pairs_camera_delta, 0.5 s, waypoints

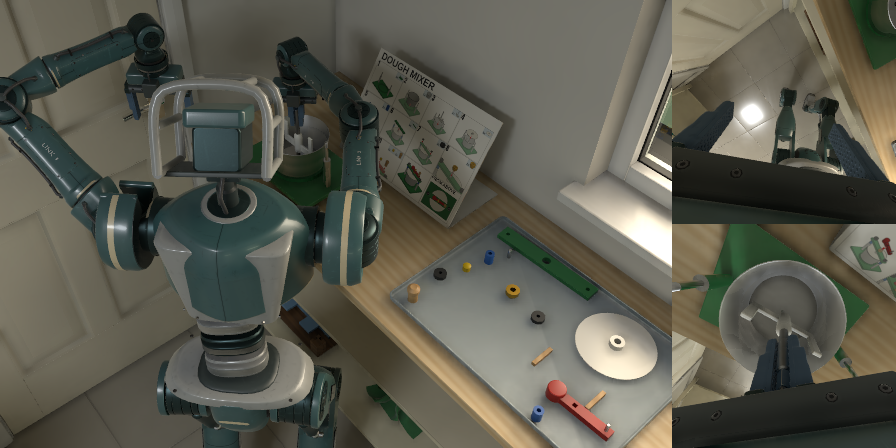R -101 -269 1935, 2 68 73, 100 5 -7, 11. L -381 -242 1645, 1 69 73, 100 6 -7, 110. Base. Camera 2203, -1 -69 -73

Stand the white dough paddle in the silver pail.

R: position x=+0 y=+8 z=+9 rotation rx=+0.0 ry=-0.4 rz=+0.3 grip=-11 | L: position x=+0 y=+0 z=+0
